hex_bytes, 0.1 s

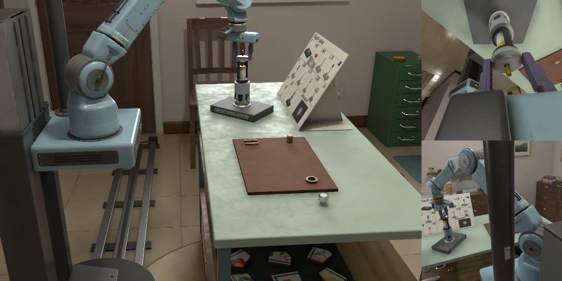R 92 393 1736, -1 100 0, 90 1 -44, 47. Base. Camera 612, 0 39 92, 100 1 0

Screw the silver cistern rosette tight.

80A8008008008018685AE800800800
